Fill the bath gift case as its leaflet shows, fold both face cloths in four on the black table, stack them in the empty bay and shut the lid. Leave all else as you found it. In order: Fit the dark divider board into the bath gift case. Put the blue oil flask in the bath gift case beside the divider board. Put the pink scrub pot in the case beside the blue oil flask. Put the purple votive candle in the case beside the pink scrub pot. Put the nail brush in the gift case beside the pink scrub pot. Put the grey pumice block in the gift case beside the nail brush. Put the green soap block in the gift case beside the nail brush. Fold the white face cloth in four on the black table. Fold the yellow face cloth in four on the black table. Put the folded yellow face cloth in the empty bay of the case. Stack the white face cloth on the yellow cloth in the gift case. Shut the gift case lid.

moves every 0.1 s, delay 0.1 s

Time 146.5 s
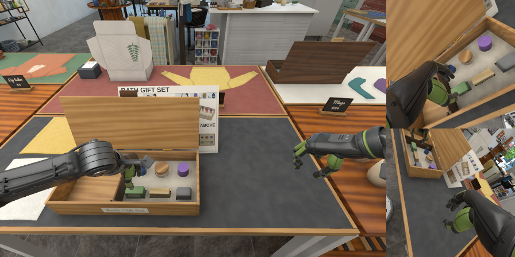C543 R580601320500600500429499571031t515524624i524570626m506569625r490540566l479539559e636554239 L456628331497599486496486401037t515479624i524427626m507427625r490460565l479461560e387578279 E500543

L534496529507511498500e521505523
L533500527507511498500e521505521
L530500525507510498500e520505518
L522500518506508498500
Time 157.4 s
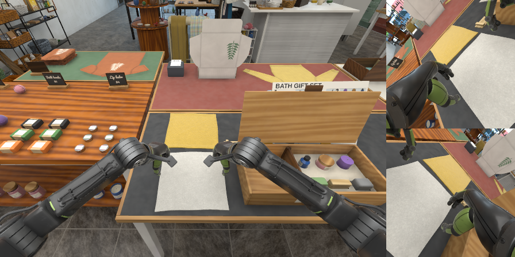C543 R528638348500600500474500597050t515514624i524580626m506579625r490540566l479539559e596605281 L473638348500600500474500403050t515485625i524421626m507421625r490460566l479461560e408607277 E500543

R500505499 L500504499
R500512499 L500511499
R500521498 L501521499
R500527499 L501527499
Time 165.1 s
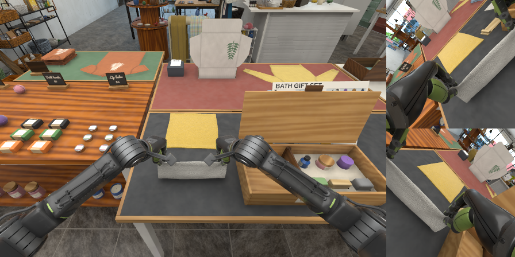C543 R528634348500599514474487596000t516530623i523544624m506544624r490543556l478542551e598606278 L472634348500599514475513404000t515470624i523454624m506454625r490457556l478458551e407609274 E500543

R501523477508500500500 L500523477509500500500e489510471
R500523476509500500500 L499523476509500500500
R500522475509500500500 L499522475509500500500
R500520473510500500500 L500521473510500500500
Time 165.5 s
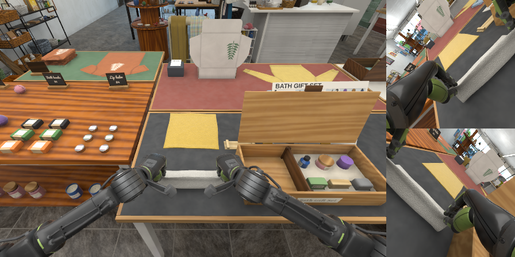C543 R528644339500596526475474593000t516530623i523544624m506544624r490543556l478542551e601612265 L472644339500596527475526407000t515469624i524454624m506454625r490457556l478458551e403614260 E500543

R501518472511500499500 L500518472510500500500
R500516472510500499500 L500516472509500500500
R500513473508500500500 L500514473508500500500
R500510475505500500500 L499510475506500500500t504463483
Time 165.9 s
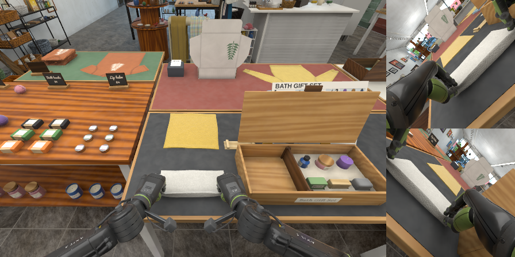C543 R528651328500592540475461589000t517530623i523545624m506544624r490543556l478542551e603617251 L473651328500592540475539411000t515469624i524454624m506454625r490457556l478458551e402618245 E500543

R500507477e505500484 L499506478
R500503483501500500500 L500503483
R501502489 L500502488
R500501494 L500501494
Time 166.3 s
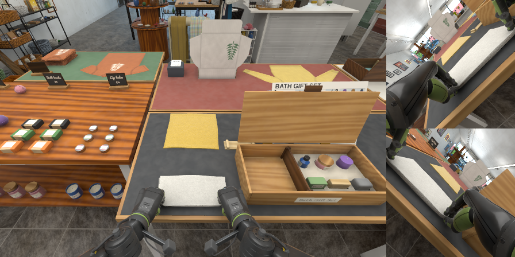C543 R528654321500591542475459588000t517530623i523545624m506544624r490543556l478542551e604617246 L473653320500591542475541412000t515469624i524454624m506454625r490457556l478458551e401618238 E500543

R500500497
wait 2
Rt503533486 L499499499t504463484
Rt502529489i496490495m498491493r500500501l500500501 Lt503468487i495512494m498512491r500500501l500500501
Rt500513496i500506501m500508499r500499502l500500503 Lt501486496i500496500m500495498r500503503
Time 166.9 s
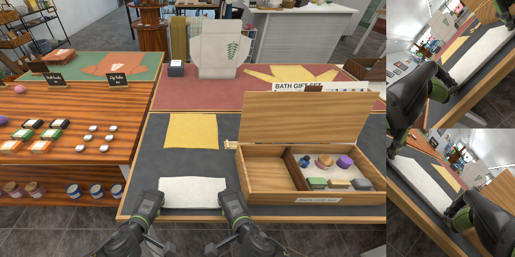C543 R528654320500591542475459588000t517530623i523545624m506544624r490543556l478542551e604617245 L472653320500591542475541412000t515469624i524454624m506453625r490457556l478458551e401618238 E500543

Rt499494501i502523502m501527503r500498505l501498506 Lt499507500i501477502m500479500r501503506l501502505
Rt498487501i502524501m501528501r500498508l501498507 Lt499514501i500477501m500475501r500502506l501502507
Rt498482502i500523500m499524501r500499507 Lt499518501i498476499m499476500
Rt499490500i500512499m499509499l500499503 Lt500510500i498488499m500489500r500500502l500501504
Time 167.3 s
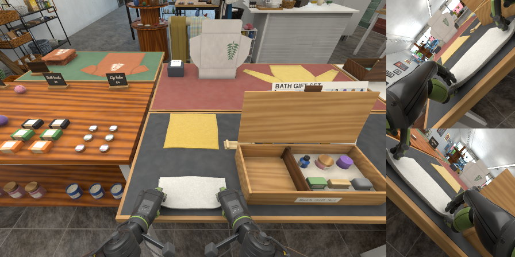C543 R528654320500591542475459588029t515524624i524567626m507570626r490540562l479540557e604617245 L472653320500591542475541412028t515475624i525433626m507431626r490460562l479460557e401618238 E500543

Rt500496500r500500502 Lt500506500i499496500r500500502l500500502
Ri500501500m500499500 Lt500505500m500501500r500500502
Rr500500501 Li500501500r500500502
Ri500499500 Lt500505501m500501500r500500502
R500498499t500497501 L500498500t500506501
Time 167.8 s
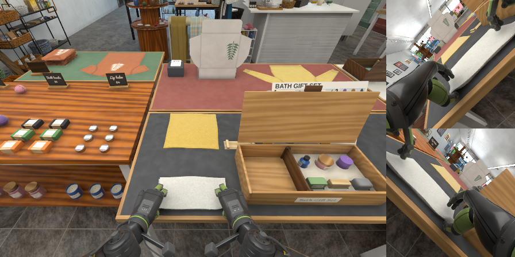C543 R528654320500591542475459588040t515520624i524575625m506575625r490540566l479539559e604617245 L472653320500591542475541412039t515479624i524426626m506425625r490460565l478461559e401618238 E500543

R500495499 L500495499e498499504
R500488500 L500488499e497498505
R500481500t500501500 L500481500t501500500e497497506
R500474500500499500500 L501473501501501500500t500497500e496496509
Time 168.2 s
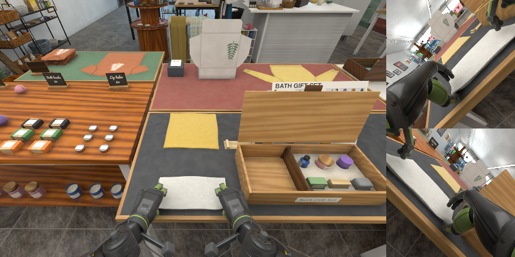C543 R528650320500591542475459588042t515517625i524574625m506575625r490540566l479539559e605616246 L472650320500591542475541412044t515484625i523426625m506426625r490460566l478461559e399617239 E500543

R499468500 L501466501500502501500e496495514
R497471500499495498500t500501500 L503471504498506502500e494492520
R494481500497489497500 L507482509496512502500
R491491500496485496500 L509492512495515503500
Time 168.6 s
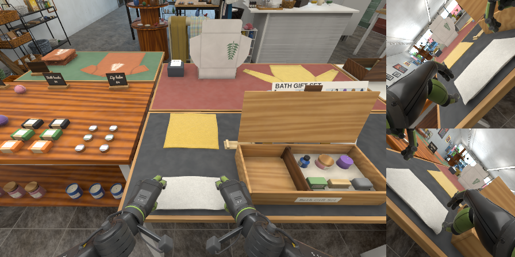C543 R527638320499591541469461587041t515519625i524574625m506575625r490540566l479539559e607613252 L474638321501591540468539414041t515481625i523426625m506426625r490460566l478461559e396613248 E500543

R490496500496483496500 L509497512495516503500
R490498500496483496500 L510498512494517503500
R491499499496484496500 L509498511494517503500
R490498499496484496500 L509498511495517502500
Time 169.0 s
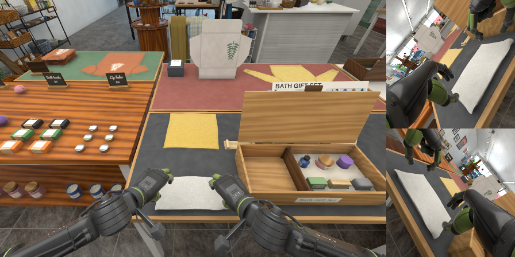C543 R523637320496594535446469578041t515519625i524574625m506575625r490540566l479539559e611607260 L478637326505595532446529421041t515481625i523426625m506426625r490460566l478461559e393606260 E500543

R490498499496483496500 L510499511495517502500
R491499499496483496500 L510498512494516503500
R491499500496484496500 L510498511494516503500
R490498500496484496500 L510498511495516502500
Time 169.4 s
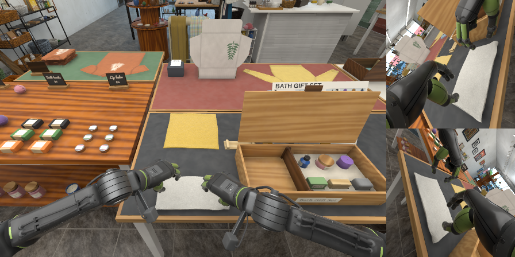C543 R518637319494596528426477564041t515519625i524574625m506575625r490540566l479539559e612601268 L482637331508597522427520435041t515481625i523426625m506426625r490460566l478461559e394599271 E500543

R490498499495484496500 L510498511495517502500
R490498499495484496500 L510498511494517503500
R490498499496484496500 L510498511494516503500
R489499499496484496500 L511499511495516503500
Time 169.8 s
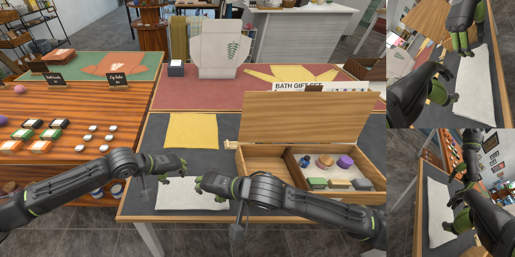C543 R514637319495598520412486545041t515519625i524574625m506575625r490540566l479539559e610595277 L486637336508599511412512454041t515481625i523426625m506426625r490460566l478461559e398593282 E500543

R488499499496484496500 L512499509495517503500
R486499500496484496500e487487524 L514499507494517503500
R484500500496484496500 L517500505494516503500
R481500500496484496500 L519501503495516503500
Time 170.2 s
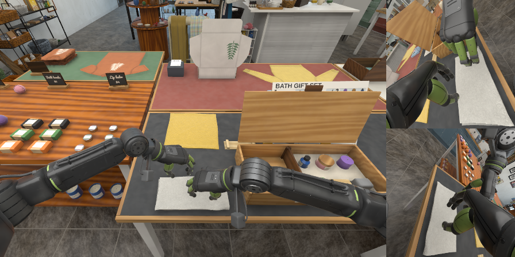C543 R508637319497599513403494522041t515519625i524574625m506575625r490540566l479539559e604590287 L492637340505600501403505477041t515481625i523426625m506426625r490460566l478461559e408590292 E500543

R480501499496485497500 L520501501496515502500
R484500499497488497500 L516500499496512502500
R489500499498492498500 L511500498497508502500
R494500499499496499500 L506499499499504501500
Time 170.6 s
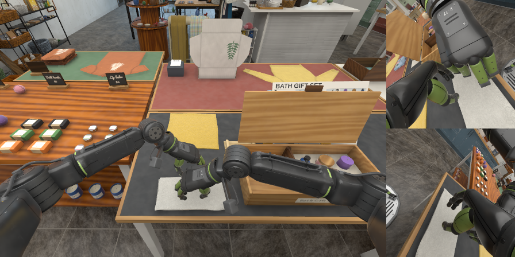C543 R501638318500600508400500502041t515519625i524574625m506575625r490540566l479539559e596589293 L499638340501600493400500497041t515481625i523426625m506426625r490460566l478461559e418590298 E500543

L502499499500502500500
hold
hold
Rt500499500i500501500m500501500 L500500499t500501500i500499500m500499500
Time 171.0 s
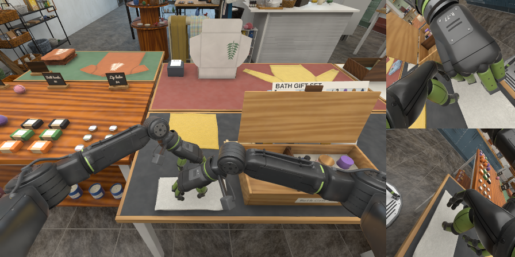C543 R500638318500600507400500500041t515519625i524574625m506575625r490540566l479539559e595589294 L500638340500600493400500500041t515481625i523426625m506426625r490460566l478461559e419590299 E500543

R500504500t500495500i500505500m500505500 L500504501500499500500t500505500i500495500m500495500
R500510501 L500510502500498500500
R500519503 L500519504500497500500e505505500
R500526504m500501500 L501526505500497500500t500501500
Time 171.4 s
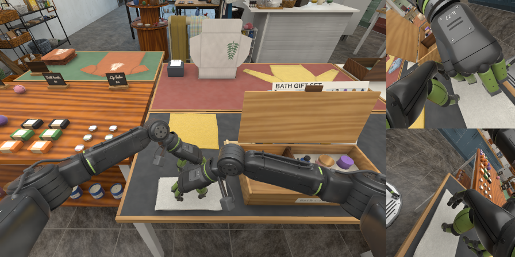C543 R500643319500600507400500500050t515515625i524579625m506579625r490540566l479539559e595591293 L500643341500600493400500497050t515485625i523421625m506421625r490460566l478461559e420591298 E500543

R500526502 L501525504
R500520500 L500521501
R500513499 L500513500
R500508499 L500508499
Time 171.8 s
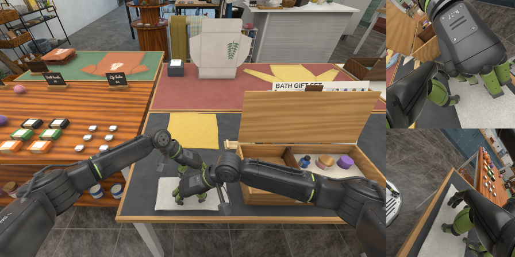C543 R500652320500600507400500500050t515514625i524579625m506580625r490540566l479539559e593595291 L500652343500600493400500496050t515486625i523421625m506421625r490460566l478461559e422595297 E500543

hold
R500500499
L500499499
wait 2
R500501499 L500500499
R500502500 L500501499
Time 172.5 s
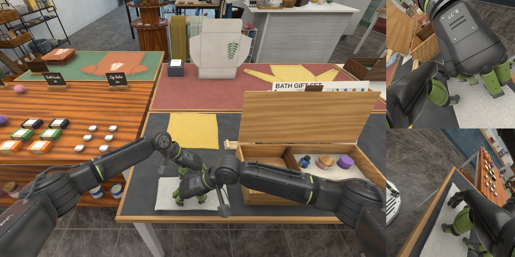C543 R500653320500600507400500500050t515514625i524579625m506580625r490540566l479539559e593595291 L501654343500600493400500496050t515486625i523421625m506421625r490460566l478461559e423595297 E500543

R500502500 L500502499
R499502499 L500502499
R499503499 L500502498
R500503499 L499502498
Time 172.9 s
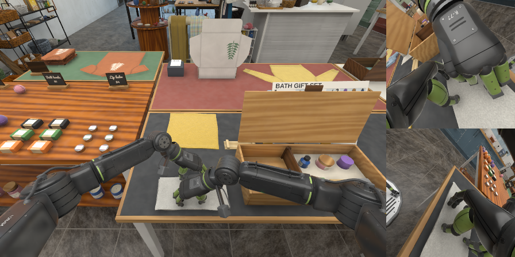C543 R500655320500600507400500500050t515514625i524579625m506579625r490540566l479539559e593596291 L501655343501600493400500496050t515486625i523421625m506421625r490460566l478461559e423596297 E500543

R500502499500499500500
L499502499500500501500
R500502499500500500500t500501500i500502501 Li501500500
Lt501500499
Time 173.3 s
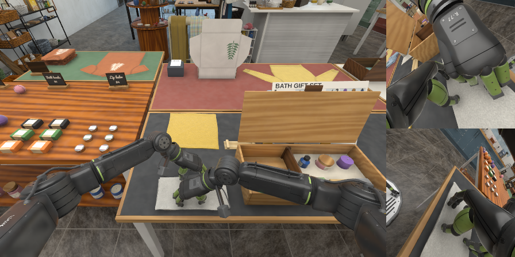C543 R500655321500600507400500500050t515514625i524578625m506579625r490540566l479539559e593596291 L501655343500600493400500496050t515486625i523421625m506421625r490460566l478461559e423596297 E500543

hold
Rt500501499 Lt501500500
Rt500506499i500495500m500496500 L499501498500500500500t501495500i500505500m500504500
Rt500505500m500495500 L499502498
Rt500505500i500494499 Lt500495500i500505500m500505500
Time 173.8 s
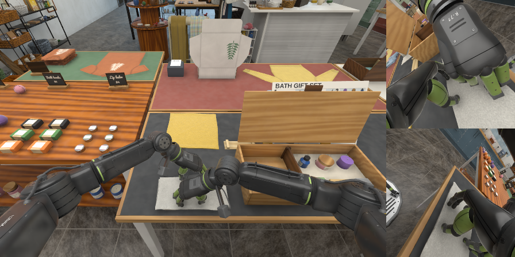C543 R500655321499600507400499500046t515516624i524577626m506577625r490540566l479539559e593596291 L501655343500600493400500496047t515485624i524424625m506423625r490460566l478461559e423596297 E500543

Rt500504500i500494499m500495500 Lt500495500i500505500m500505500
Rt500505500i500494500m500495500 L499503499i500505500
R501503499m500495500 Li500505500m500505500
Ri500495500m500495500 Lt500495500i500506500
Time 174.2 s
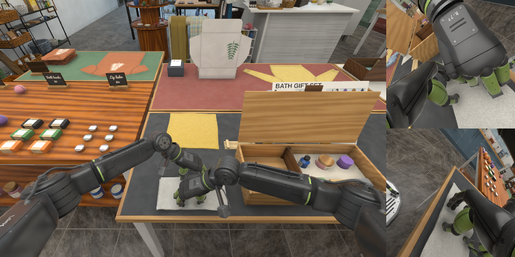C543 R500655321499600507400499500039t515518624i524573626m506572625r490540566l479539559e593596291 L501655343501600493400500496041t515483624i524428626m507426625r490460566l478461559e423596297 E500543

Rt500505500i500494500m500495500 Li500506500m500505500
Ri500493500m500495500 Li499506500m500505500
R502503499t500506500i500493500m500495500 Lt499500500i499507500
Rt501506500i500497499m500494500 Lt500501500i500507499m500505500
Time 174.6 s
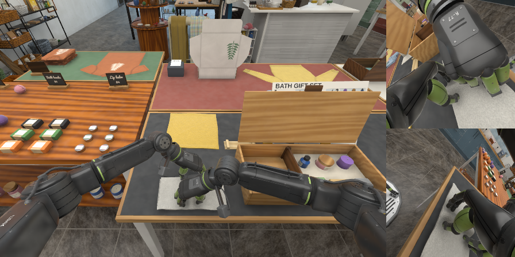C543 R499655321499600507400499500033t514521625i524570626m506567626r490540566l479539559e593596292 L501655343500600493400500496036t515482625i524433626m507430625r490460566l478461559e424596297 E500543

Rt501506500m500494500 Li500507499m500505500
Rt501506499m500494499 Li500507499
R502503499t500507500m500493500 L498502498t500499500m499505500
Rm500493499 Li500506500
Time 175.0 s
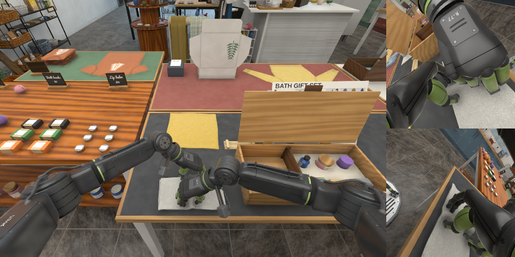C543 R500655321499600507400499500026t515525625i524569625m506562626r490540566l479539559e593596291 L501655343500600493400500496031t515483624i524440626m507435625r490460566l478461559e423596297 E500543

Rt500506500i499500500m500493499 Li500506500m500504500
Rt500507499m500498499 L498503499i500506500m500504500
Rt500508499 Li499507499m500504500
Li499507499m500505500
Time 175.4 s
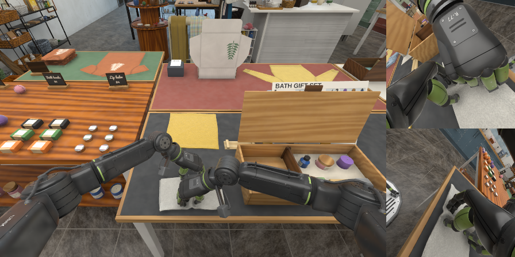C543 R500655321499600507400499500020t514530625i523569625m507560626r490540566l479539559e593596292 L501655343500600493400500496026t515483624i524445626m506439625r490460566l478461559e423596297 E500543

Rt501507499 Li499507499m500505500
Li500506499m500505500
Rt501506499 Lm500505500
Lm500505500
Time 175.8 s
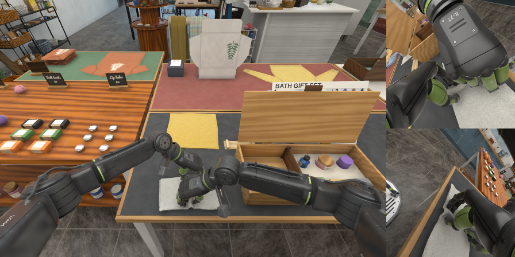C543 R500655321499600507400499500017t514533625i523569625m507561626r490540566l479539559e593596292 L501655343500600493400500496021t515483625i524452625m506444625r490460566l478461559e423596297 E500543

Rt501506500 Lm500505500
Lm500506500
Rt501502499 Lt500494500m500501500
Rt502515495i500493499m499491497r500500499l500500499 Lt501480497i497507497m499507496r500500499l501500499
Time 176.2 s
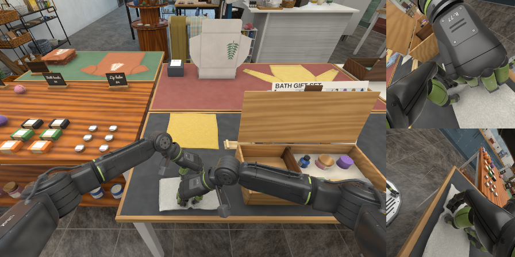C543 R500655321499600507400499500016t514535625i523569625m507561626r490540566l479539559e593596292 L501655343500600493400500496018t515483625i524452625m507448626r490460566l478461559e423596297 E500543

Rt504528488i499486496m499484493r500500497l501500497 Lt502466491i495513494m498512492r500500497l501500497
Rt505536481i498481494m499480490 Lt504459485i493517491m498517490
Rt505532483r500500497 Lt503465486r500500497
Ri498488496r500500497l501501497 Lr500500497l500500498
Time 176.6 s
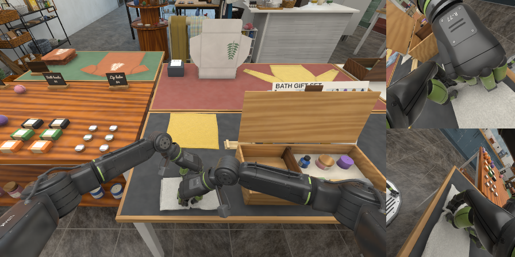C543 R500655321500600507400500500004t514541623i523561624m506558625r490540563l479539557e593596291 L501655343500600493400500496003t516472624i523454624m505454622r490460563l479460557e424596297 E500543

Lt503465486m499513493l500500498
Rr500500497 Lr500500497l500500498
R501501499r500500497l500500498 L499501498t503464485m498514492r500500497l500499498
R501498499i499488496l500500498 L499498498m498515492l500499498
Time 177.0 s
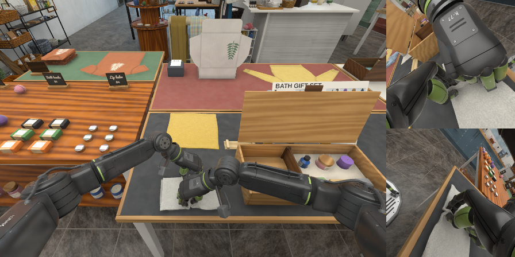C543 R500655321500600507400500500003t514541623i522561624m505558625r490540559l479540553e593596291 L501655343500600493400500496003t516472624i524454624m506455623r490460559l479460554e423596297 E500543

R501494499r500501497 L499494498t503464485r500499498l500499498
R501486498500499500500t505531484l500501499 L499486499500501500500t503463484r500499498l500499498
R500478498t505531483l500501499 L498478499m498515491
R495473498500499499500m500481490r499501499 L495473499500501500500r500499499
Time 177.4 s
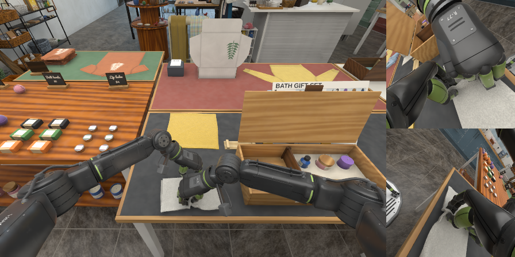C543 R500650320499600507400500499003t514542623i523561624m505558625r490541557l479541552e594594292 L500650342500600493400500497002t517472624i524454624m506455624r490459557l478459552e422594297 E500543

R490472498t505531483i498487495l500501499 L489472499500501500500l500499499
R482473499r499501499 L482472500500501500500r499499499
R477475498m503484491r500502499 L477474499500501500500r499499499
R475475498500501500500m504485492 L474475500r500499499
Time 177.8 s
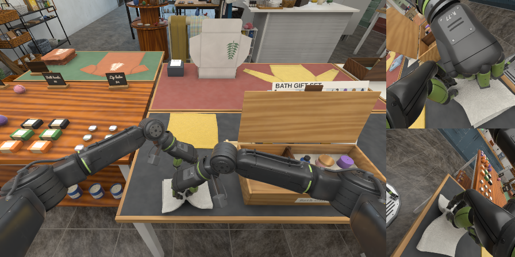C543 R493638320500600507400500498000t514543623i522561624m502555624r490542556l478542551e589590297 L493638342500600493400499498002t517472624i524454624m506456624r490458556l478458551e415589297 E500543

R475475498 L474475500r500498499
R475476497m499483491 L474475501500501500500
R476476497 L475475501
R478478497500501501500 L476477501e485485497
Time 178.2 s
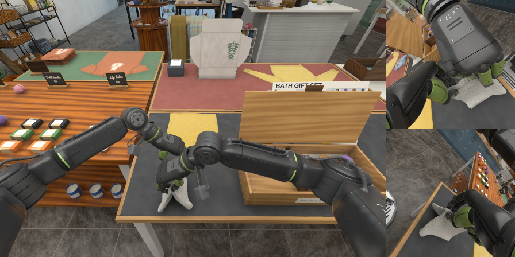C543 R483628320500600507400500499000t516543623i523561624m505555625r490543556l478542551e580587303 L483628342500600493400500499002t517472624i524454624m506456624r490457555l478458551e407584295 E500543

R483484497500501502500 L480481501500501502500
R499498497500500504500t504530483 L496495501500500505500
R515513497500500506500 L514512501500500506500
R525521498499500508500 L524520502500500507500
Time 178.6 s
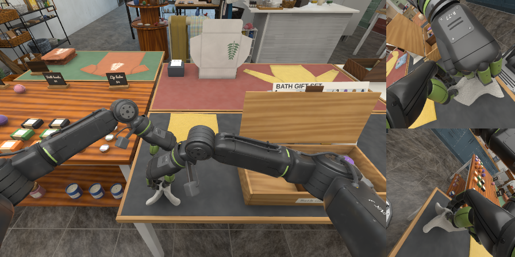C543 R481627320495600508400495500000t516543623i523561624m505555625r490543556l478542551e581588302 L481627342495600493400495500002t517472624i524454624m506456624r490457555l478458551e407582296 E500543

R526522498499500507500 L525521502500500507500
R525522497500500506500 L524520501501500507500m498514490
R523522496500500506500 L522520500501500507500
R523522496500500507500 L523520501501500507500
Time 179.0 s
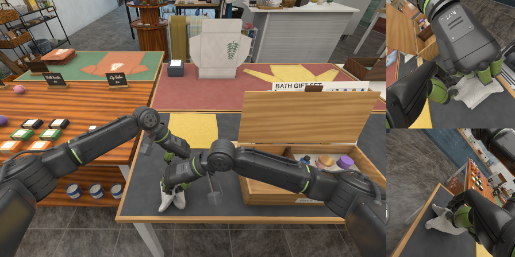C543 R490636320485599507401485500000t516543623i523561624m506555625r490543556l478542551e592594293 L490636342484598492401484500002t517472624i524454624m506456624r490457555l478458551e417584300 E500543

R524521497500500507500 L524520501501500507500
R527520498499500507500 L525518501501500507500
R528518498499500507500 L526517501501500507500
R528517497500500507500 L527516501501500507500
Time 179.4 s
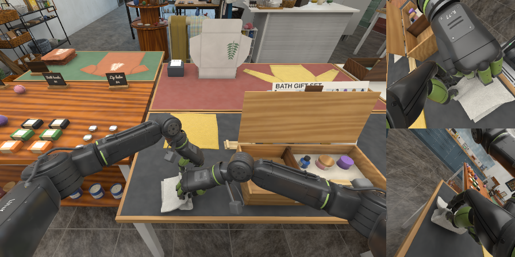C543 R500644320474596507403474500000t516543623i523561624m506555625r490543556l478542551e602597284 L500644342474596492403474500002t517472624i524454624m506456624r490457555l478458551e429586304 E500543

R528516497500500507500 L527514501501500507500
R527514497500500505500 L526511501501500506500
R525511497500500503500t504530484 L524508501501500504500
R522507497e512497488 L521506500
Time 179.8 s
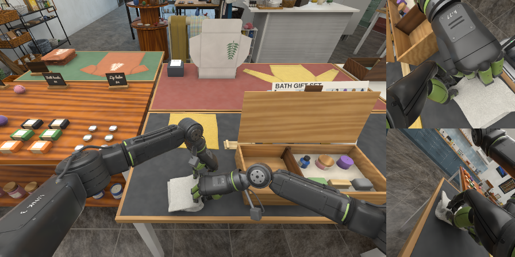C543 R511649320467594508406467500000t516544622i523561624m506556625r490543556l478542551e608598275 L511650342466594492406466500002t517472624i524454624m506456623r490457555l478458551e444587306 E500543

R519505497e510496491 L518504500
R514504498499500500500e507498494 L512502501
R509503498 L508500501
R505501497
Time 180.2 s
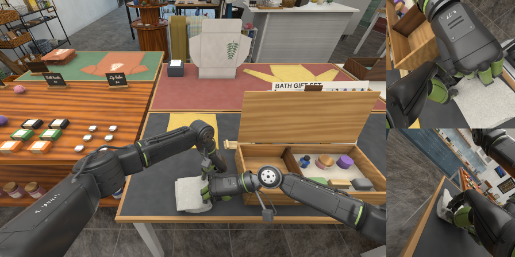C543 R517650320466594507406466500000t516544623i523561624m506556625r490543556l478542551e611597272 L517651342466594492406466500002t517472624i524454624m506456623r490457555l478458551e450587306 E500543

hold
hold
R500501497
hold
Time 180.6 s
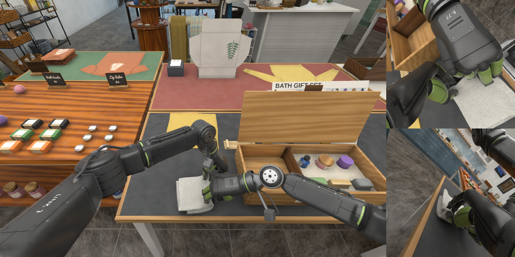C543 R517650320466594507406466500000t516544623i523561624m506556625r490543556l478542551e612597272 L517651342466594492406466500002t517472624i524454624m506456623r490457555l478458551e450587306 E500543

R499499499500500500500 L499499499500500500500
hold
hold
Rt504530483
R499499499 L499499499
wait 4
Rt503525486i499489496m499486492r500500501l500500501 Lt502466486i495512494m499509493r500501501l501501501
Rt501505497i500501500m500500498r500499502l501499503 Lt500484495i500495500m500492500r500502504l500500502
Rt499479502i501514501m501517500r500499505l501498507 Lt499506500i502474503m501471503r500502508l501503505
